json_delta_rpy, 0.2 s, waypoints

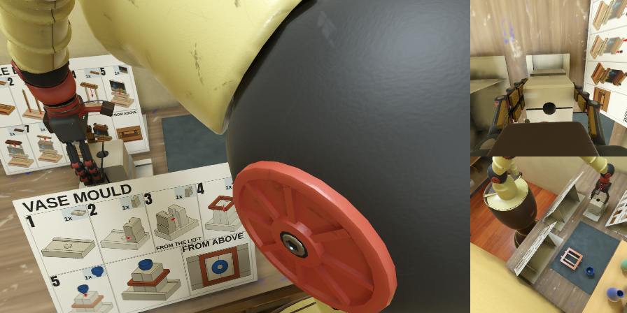R 661 304 127, 1 0 -100, 100 -9 0, 89. Base. Camera 120 145 674, 61 -26 -75, -35 -94 4

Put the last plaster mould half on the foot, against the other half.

{"arm": {"position": {"x": -0.8, "y": -4.7, "z": 0.0}, "rotation": {"roll": -0.1, "pitch": 0.2, "yaw": 0.0}, "grip": 0.57}}
